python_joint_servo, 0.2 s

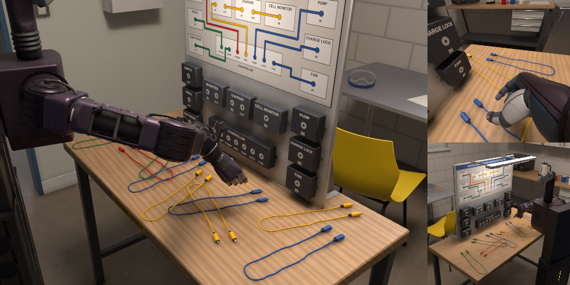R joints 79 39 -107 101 33 -78 173, 575 -168 911, 56 31 -77, 21 -95 -22, 15, tips 13 20 105, 13 58 105, 5 37 63, -8 34 55, -18 33 50. Torso joints 712. Base. Camera 88 -1129 1568, 34 83 -45, 92 -38 0
arm.servo_j([1.372, 0.685, -1.859, 1.760, 0.581, -1.354, 3.014])
arm.gripper.move(0.015)
arm.move_thumb(0.013, 0.020, 0.105)
arm.move_index(0.013, 0.058, 0.105)
arm.move_middle(0.005, 0.037, 0.063)
arm.move_ring(-0.008, 0.034, 0.055)
arm.move_little(-0.018, 0.033, 0.050)
torso.move(0.712)
base.move(0.000, 0.000, 0.000)

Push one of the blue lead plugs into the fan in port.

arm.servo_j([1.226, 0.585, -1.802, 1.536, 0.445, -1.349, 3.010])
arm.gripper.move(0.014)
arm.move_little(-0.018, 0.034, 0.050)
torso.move(0.713)
